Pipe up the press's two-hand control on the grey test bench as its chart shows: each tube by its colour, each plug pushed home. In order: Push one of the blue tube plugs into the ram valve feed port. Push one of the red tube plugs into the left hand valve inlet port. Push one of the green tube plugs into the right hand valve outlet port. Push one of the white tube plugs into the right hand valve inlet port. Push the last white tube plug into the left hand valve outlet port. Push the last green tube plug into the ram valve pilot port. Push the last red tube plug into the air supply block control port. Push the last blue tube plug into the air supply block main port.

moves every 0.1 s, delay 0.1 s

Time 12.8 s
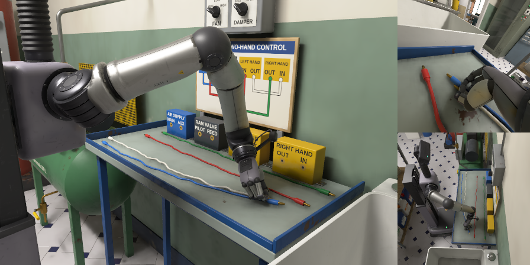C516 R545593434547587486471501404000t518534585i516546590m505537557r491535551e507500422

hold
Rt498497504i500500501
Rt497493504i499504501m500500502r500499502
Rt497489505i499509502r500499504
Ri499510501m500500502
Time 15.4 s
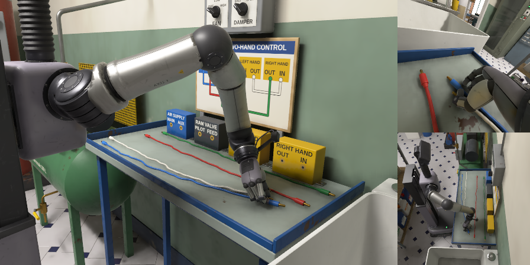C516 R545593432547587486471501404004t517527587i515553591m505536561r492534554e507500420

R500508499t498505500i501493497m500500497
Rt498505500i501493497m500500497r500500498
Rt497501501i500496499m500500497r500500498
Rt497501502i500497500r500500498
Rt497501502i501497500m500500498r500500498
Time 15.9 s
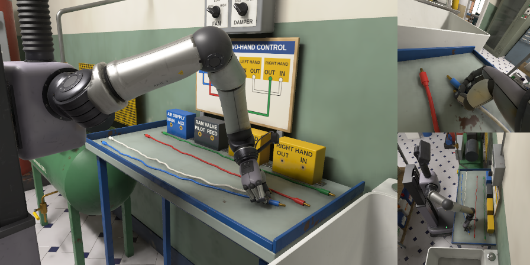C516 R545593432547587486471501404000t519535585i516545588m505536556r492534551e507500420

Rt497502502i501496500m500500498r500500498
R500505500t497503501i501495499r500501498
Rt497501502i500496500m500501499
Rt496499503i499499501r500501499
Rt496499502m500501501r500501501
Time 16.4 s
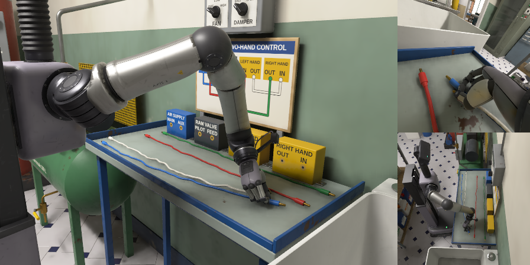C516 R545593431547587486471501404000t519535587i517544589m505537554r492535549e507500419

Ri500499501m500500502r500500502
Ri500498500m500500503
Rt496500502
Rr500500501
Rm500500501
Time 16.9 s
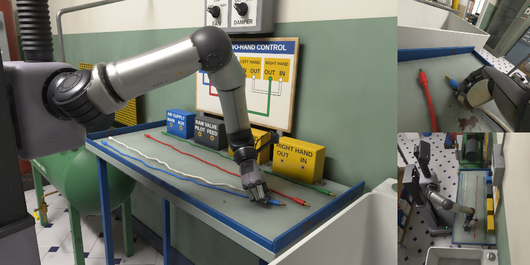C516 R545593431547587486471501404000t519535587i516545590m505537557r492535550e507500419

Rt496500501
hold
hold
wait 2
Rt496499502i500499500m500500501
Rt495494503i499504501m500500502r500499502
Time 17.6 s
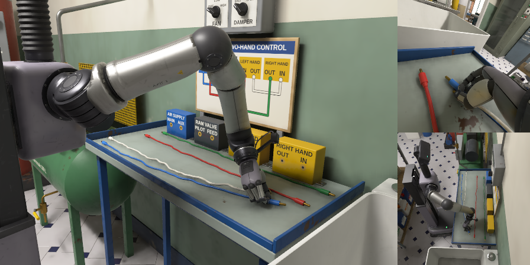C516 R545593431547587486471501404000t519535588i516545590m505537558r492535551e507500419

Rt495488504i499510501m500499503r500499504
Rt495487504i499511501m500499503r500499504
Rt494485504m500500503
Rt493487503
Rt492487504
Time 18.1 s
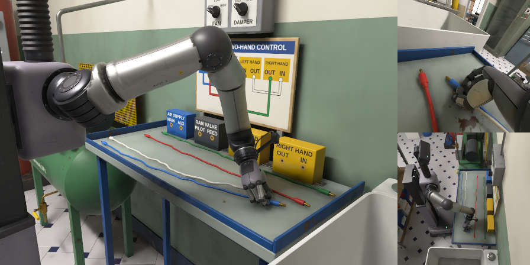C516 R545593431547587487471501404008t519525588i515556592m505536562r492534555e507500419

Rt491490503
R498500501t491493502
R497493501t490495502
R496485500t490497501
R497479498t492499501
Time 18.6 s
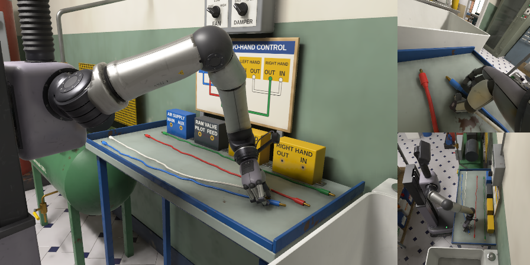C516 R545591431547587486471501404017t509516590i515557592m505536562r492534555e507499419

R497479498t496501500
R497485499t504504500
R498492500499500500500t506505500
Rt506504500
hold
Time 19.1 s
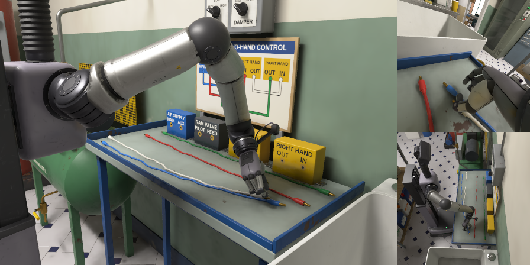C516 R545587431547587486471500404013t513521591i515557592m505536562r492534555e505496416

hold
hold
R501505502500499499500i500499500
R503510503500498499500t500502499i500496499m500500499r500500499
R504515503t500502500i500498500m500500501r500501500
R503518502500498500500t500502499i500497499m500501500r500501500
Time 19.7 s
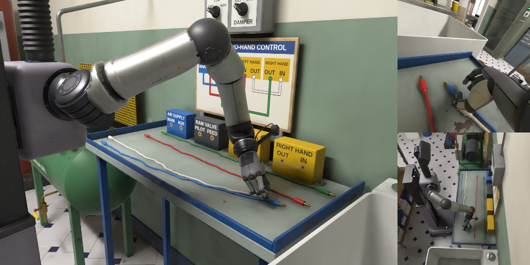C516 R545588431547587486472500404010t514523590i515554591m505536562r492534555e506497418

R501517502t501506498i501494498m500500498r500500498
R500515501t500501500i500499500m501500500r500499500
Ri500502501m500500501
R499505500
Rt498497502
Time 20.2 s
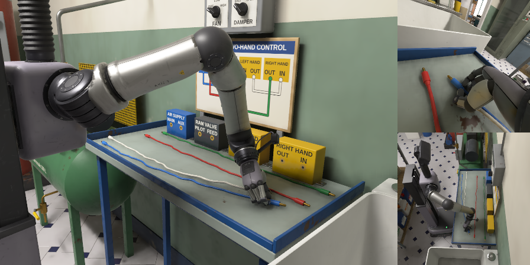C516 R546594432548587487473500404005t517527588i515553591m505537562r492533555e507500420

Rt498500502i500496500
R499503500500500500500t498502502i500495500
hold
Ri501495500
Rt497500502i500495500
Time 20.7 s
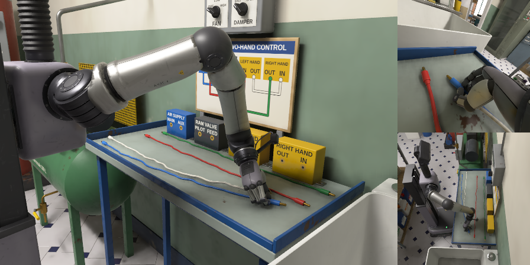C516 R546594432548587487473500404001t517530589i515549592m505537562r492533555e507500420

R499503499t497498501i500498499
Rt498502499i501495496m500500498r500501498
Rt498505498i502492494m500500497r500500497
hold
Rt498507498i502490494m500500497r500500498
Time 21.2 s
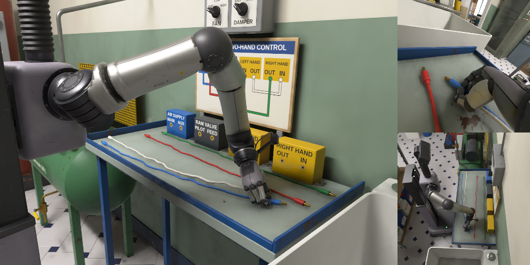C516 R546594432548587487473500404000t517530588i516548592m505537560r492534553e507500420

Rr500500498
Rm500500497r500500498
Rt499507498r500500498
hold
Rm500500498r500501498
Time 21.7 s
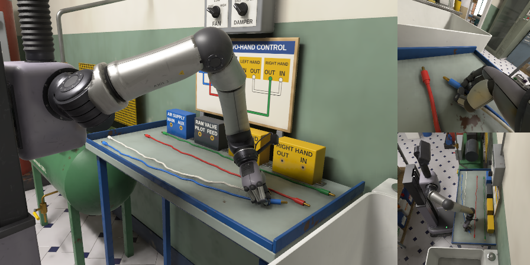C516 R546594432548587487473500404000t517530588i516547591m505537556r492534550e507500420

hold
hold
R499494501m500501498r500501499
R498487503500499500500
R494479511500496500500
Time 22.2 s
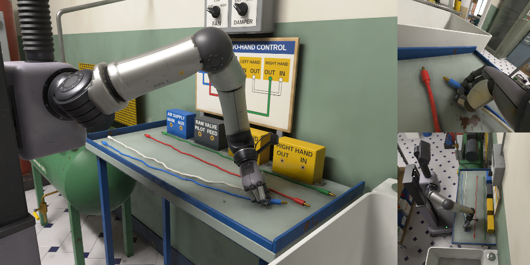C516 R546593432548587487474500404000t516530589i516546591m505538553r492535548e507500420

R488475521500493500500t500505498i501494497m500500499r500501499
R481475533500490500500t500503499i501496499
R477477542500487500500
R474482549501486501500m500500501
R472486552501486501500t500504499i501495498
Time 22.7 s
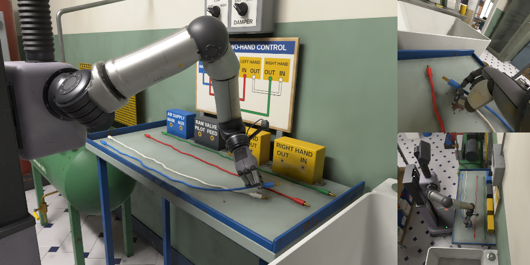C516 R540585443549587493485501401000t515530590i516546592m505538552r492536547e504493424

R470491554501486502500
R469495555500487502500
R469497555500487502500t500505498i500495497r500500501
R470499555501488503500
R470499555501488503500
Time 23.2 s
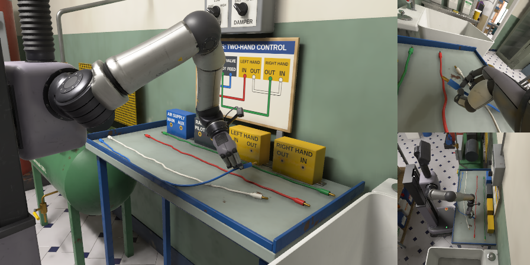C516 R529582464547588502503501400000t515532590i516542591m505538553r492536547e500492438

R469500555501488503500t501504499i501497499
R469499555500488503500t501505498i501496498r500500499
R469500555500488503500t501506497i501495497m500500499
R469500555500488503500t501507496i501493496
R470499554501489503500t501508496i501492496
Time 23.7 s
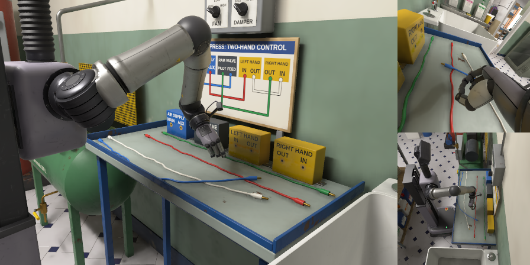C516 R517582486543590510519501402000t515533589i517542590m505538553r492536547e495494453

R478499539501492502500i501493496
R486499522t501504499i501497499m500501498r500501498
Rt500502499i500499499m500500501r499500500
Rt500501499i500500499m500499502r500499502
R499500501500499500500m500499504r500498504
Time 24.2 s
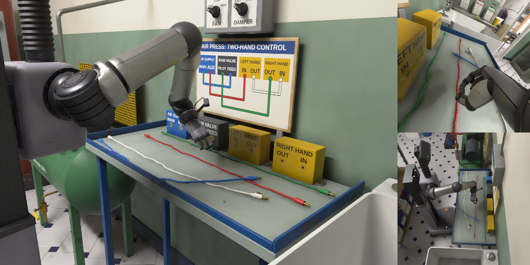C516 R510582498540591514527503404000t514533590i516542591m505538553r491536547e492495459

hold
Rm500500503
R499499500r500500501
R502495495t500497504i499503504r500500502
R505490489499500499500t500484512i497519513m500500502r500499503
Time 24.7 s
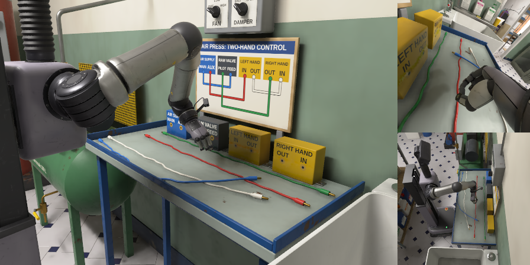C516 R510582499539591514528502404000t514533590i516543591m506537557r491535550e492495459

R511485480497500498500t499469514i496534514m500501503r500499504
R516481473496500497500t500470509i497534508m500501503r500499504
R521480464495500497500t499479503i499522501m500499504
R525482457494500497500t499489500i501509499
R528487452494500496500t499495500i501502500
